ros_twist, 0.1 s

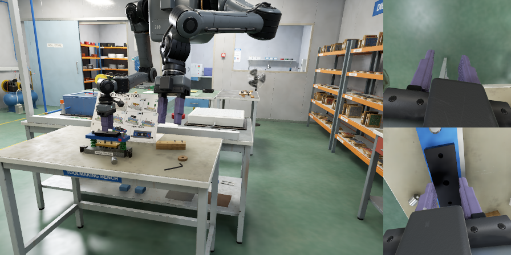R 303 -228 132, 1 -1 -100, -94 -35 0, 39. L 546 337 301, 29 11 -95, 11 -99 -8, 42. Base. Camera 1094 741 463, -83 -50 -26, -52 85 2

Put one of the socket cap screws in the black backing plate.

right_twist: {linear: {x: -0.154, y: 0.139, z: 0.016}, angular: {x: 0.01, y: -0.02, z: 1.31}}
right_gripper: {position: 0.028}
left_twist: {linear: {x: 0.000, y: 0.000, z: 0.000}, angular: {x: 0.00, y: 0.00, z: 0.00}}
left_gripper: {position: 0.042}
cmd_vel: {linear: {x: 0.000, y: 0.000}, angular: {z: 0.00}}
